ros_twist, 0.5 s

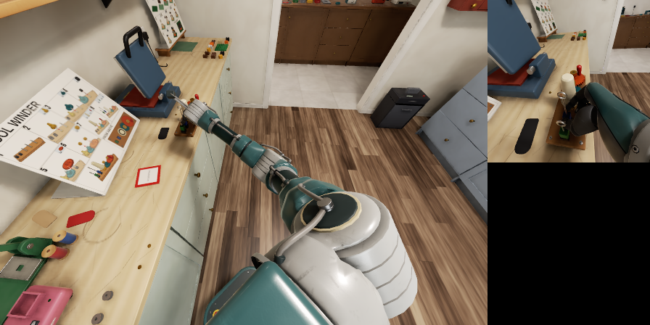R 764 -266 64, 54 38 -75, 58 -82 1, 5, tips 12 33 124, 16 62 125, 6 44 73, -10 40 65, -21 39 59. Base. Camera 111 -54 574, 45 -40 -80, -66 -75 0

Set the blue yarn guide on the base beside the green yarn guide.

twist: {linear: {x: 0.002, y: 0.000, z: 0.000}, angular: {x: 0.00, y: 0.00, z: 0.00}}
gripper: {position: 0.000}
thumb: {thumb_x: -0.002, thumb_y: 0.002, thumb_z: 0.003}
index: {index_x: 0.000, index_y: -0.008, index_z: 0.004}
middle: {middle_x: 0.000, middle_y: 0.000, middle_z: 0.000}
ring: {ring_x: 0.000, ring_y: 0.000, ring_z: 0.000}
little: {little_x: 0.000, little_y: 0.000, little_z: 0.000}
cmd_vel: {linear: {x: 0.000, y: 0.000}, angular: {z: 0.000}}
